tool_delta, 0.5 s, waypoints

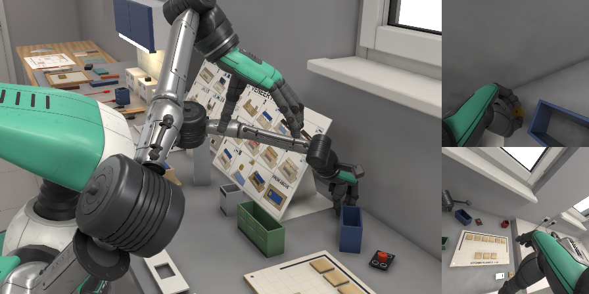R 57 280 763, 0 100 0, 100 0 -7, 96, tips 15 -12 123, 21 106 124, 4 106 125, -13 107 122, -28 104 102. L 314 664 1157, -1 100 0, -74 -1 -67, 18, tips 15 -32 123, 24 -65 125, 5 -65 125, -10 -40 62, -21 -40 56. Base. Camera 685, -1 38 92, 100 1 0

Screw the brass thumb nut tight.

R500500500 L510553399500500500485t504468485i497519493m501518492r500499495l500499496 B500500500
